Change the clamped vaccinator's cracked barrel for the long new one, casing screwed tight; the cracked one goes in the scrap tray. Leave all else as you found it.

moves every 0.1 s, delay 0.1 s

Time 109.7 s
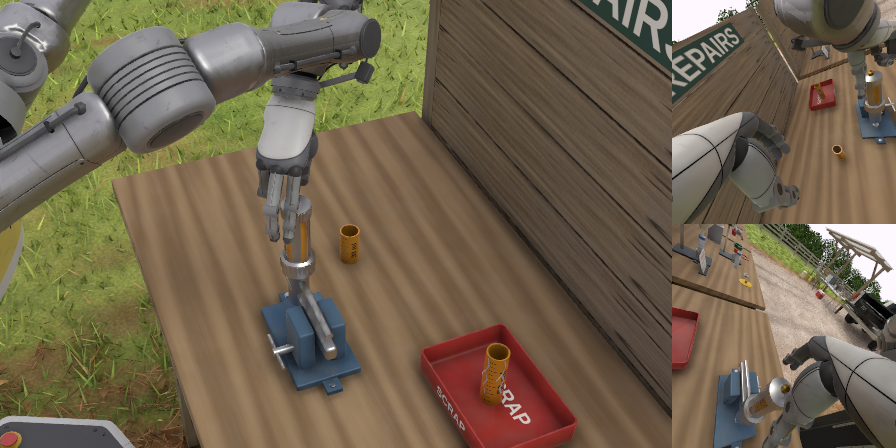C541 R488701494499600500474499404104t509490633i526612635m507613635r489544571e454627449 L499684566500600500416500554048t513481634i525417636m507417635r489457571e410659628

R498469498500496500500
R498463498500489500500e483476504
R497463494500485499500e476466502
R495467486500483499500e475465494
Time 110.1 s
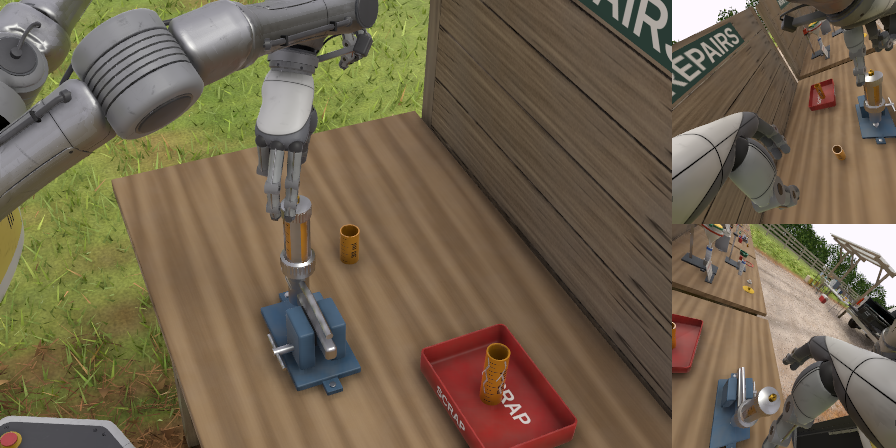C541 R488690494499600500481500402104t509490633i526612635m507613635r489544571e450621449 L500684566500600500416500554048t513481634i525417636m507417635r489457571e410659628

R493475474500482500500e481469478
R491483462500482500500e486473463
R489487454500483500500e488475454
R488489453500483500500e487479452
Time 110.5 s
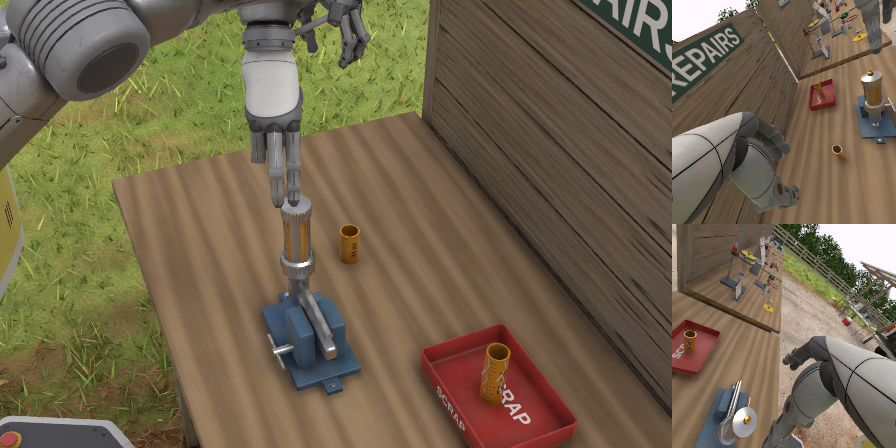C541 R485679481500600500511500401104t509490633i526612635m507613635r489544571e439603434 L499684566500600500416500554048t513481634i525417636m507417635r489457571e410659628

R488490455500483500500e486483452
R489490457499484500500e486488454
R491491464499487500500e488492461
R493494473500490501500e490496471
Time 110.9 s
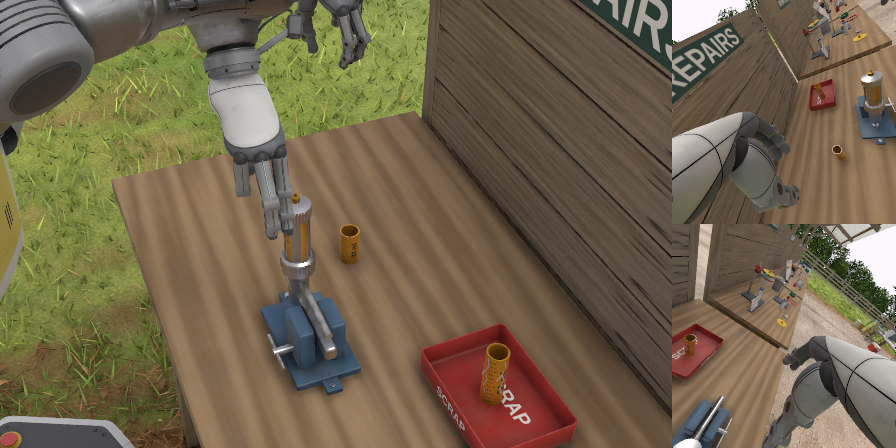C541 R481675465501600500532500405104t509490633i526612635m507613635r489544571e433597417 L499684566500600500416500554048t513481634i525417636m507417635r489457571e410659628

R495496484500494501500e495498483
R497498493
hold
hold
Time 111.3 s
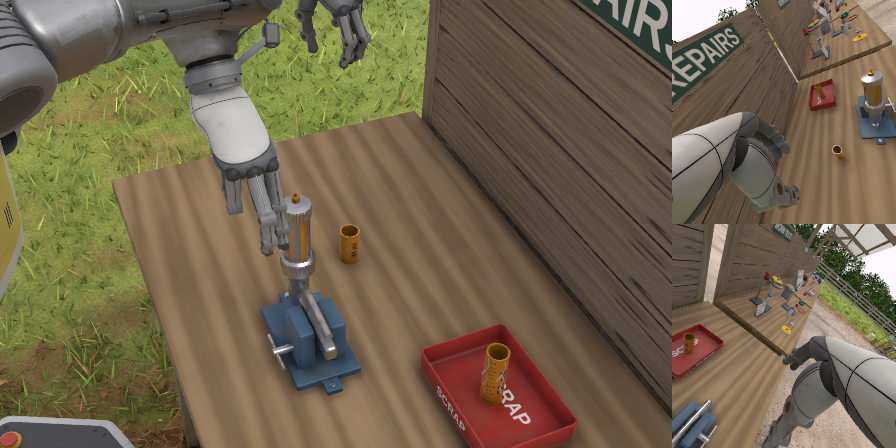C541 R479674457500600500542500409104t509490633i526612635m507613635r489544571e430596408 L499684566500600500416500554048t513481634i525417636m507417635r489457571e409659628

hold
R499499498
hold
hold
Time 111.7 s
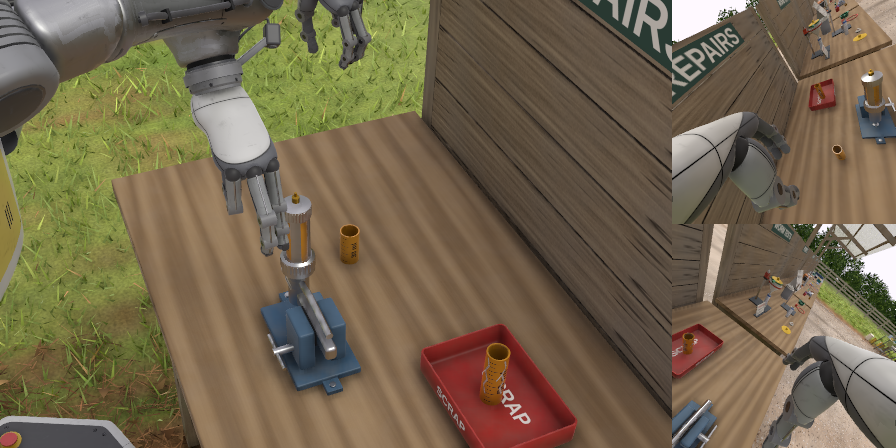C541 R479674457500600500542500409104t509490633i526612635m507613635r489544571e430596408 L499684566500600500416500554048t513481634i525417636m507417635r489457571e410659628

hold
hold
hold
hold
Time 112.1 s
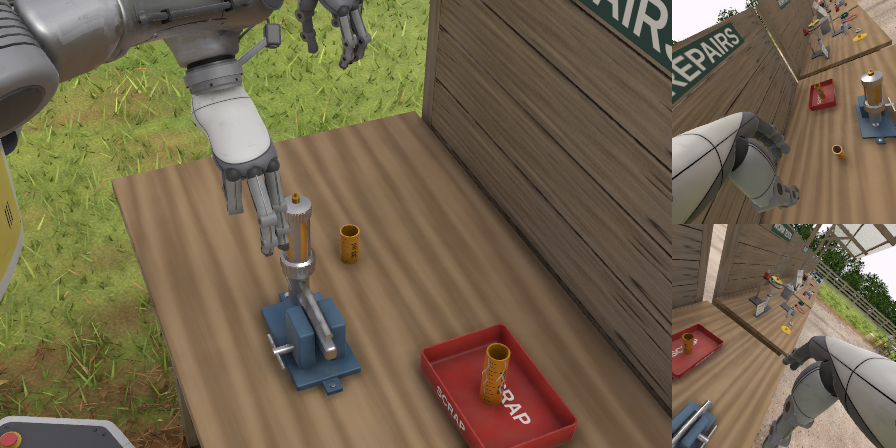C541 R479674457500600500542500409104t509490633i526612635m507613635r489544571e430596408 L500684566500600500416500554048t513481634i525417636m507417635r489457571e410659628

hold
hold
hold
hold
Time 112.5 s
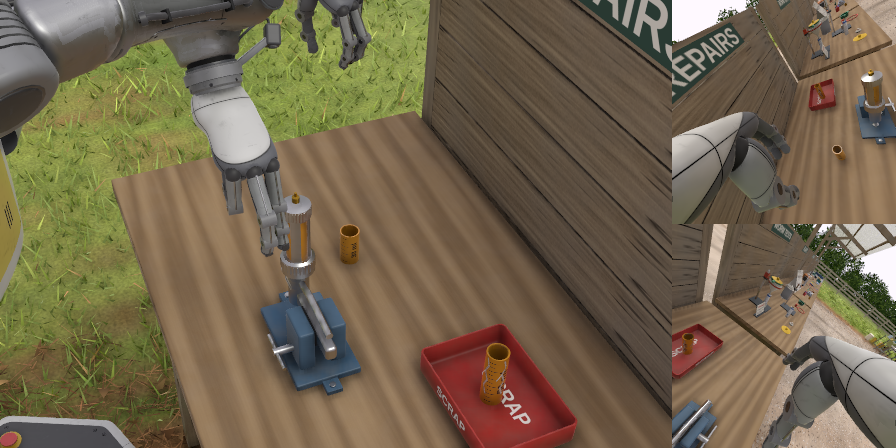C541 R479674457500600500542500409104t509490633i526612635m507613635r489544571e430596408 L499684566500600500416500554048t513481634i525417636m507417635r489457571e410659628

done
